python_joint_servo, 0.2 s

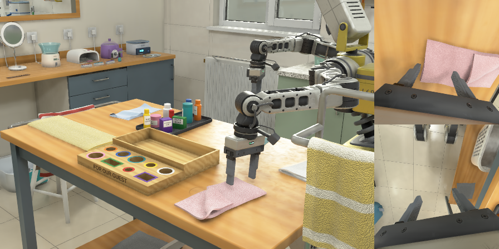R joints 100 10 -92 86 -80 90 -121, 429 25 83, 0 1 -100, -31 95 1, 75. L joints 82 128 -88 75 94 -84 -64, 47 724 39, 1 7 -100, 19 98 7, 77. Torso joints 333. Base. Camera -549 1680 553, 61 -73 -31, -77 -64 1
right.servo_j([1.743, 0.166, -1.608, 1.504, -1.399, 1.568, -2.119])
right.gripper.move(0.075)
left.servo_j([1.434, 2.229, -1.538, 1.313, 1.636, -1.459, -1.109])
left.gripper.move(0.077)
torso.move(0.333)
base.move(0.000, 0.000, 0.000)

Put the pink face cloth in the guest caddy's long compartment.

left.servo_j([1.455, 2.230, -1.589, 1.322, 1.632, -1.421, -1.102])
